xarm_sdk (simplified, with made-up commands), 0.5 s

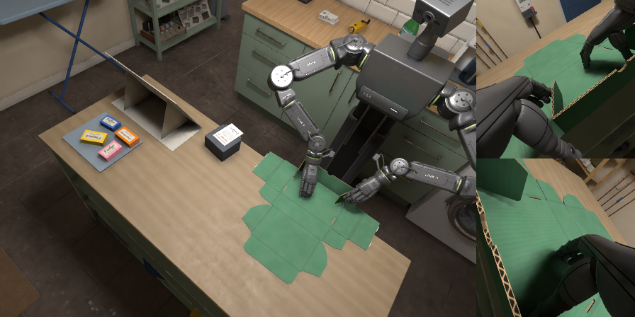R 439 -47 854, 1 0 -100, 83 55 1, 81, tips 13 -11 103, 17 89 104, 3 89 105, -10 89 102, -24 88 86. L 361 112 897, 4 -30 -95, -99 14 -9, 81, tips 13 6 104, 18 -89 104, 4 -87 105, -11 -87 102, -24 -86 87. Base. Camera 1210 35 1918, -51 -30 -81, -63 77 12
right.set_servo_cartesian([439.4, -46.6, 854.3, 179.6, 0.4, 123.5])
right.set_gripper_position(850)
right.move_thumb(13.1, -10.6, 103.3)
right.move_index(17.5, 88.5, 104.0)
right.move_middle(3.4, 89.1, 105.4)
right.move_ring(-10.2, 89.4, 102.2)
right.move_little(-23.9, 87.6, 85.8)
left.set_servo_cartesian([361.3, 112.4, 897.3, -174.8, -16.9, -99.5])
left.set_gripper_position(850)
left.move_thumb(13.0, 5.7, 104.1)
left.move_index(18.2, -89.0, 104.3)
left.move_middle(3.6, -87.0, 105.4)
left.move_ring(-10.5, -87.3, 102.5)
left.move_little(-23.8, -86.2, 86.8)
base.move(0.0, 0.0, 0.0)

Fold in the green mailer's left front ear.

right.set_servo_cartesian([439.0, -47.3, 843.2, 182.4, 0.1, 123.7])
right.move_thumb(13.2, -10.6, 103.4)
right.move_index(17.5, 89.2, 104.2)
right.move_middle(4.5, 95.5, 106.0)
right.move_ring(-10.0, 89.0, 102.4)
left.set_servo_cartesian([370.0, 100.3, 894.1, -174.6, -17.6, -97.2])
left.set_gripper_position(663)
left.move_thumb(12.6, -5.4, 104.7)
left.move_index(17.7, -80.6, 105.5)
left.move_middle(3.7, -77.8, 105.4)
left.move_ring(-10.5, -79.6, 102.4)
left.move_little(-22.8, -79.7, 90.1)
base.move(-0.1, -0.1, 0.0)
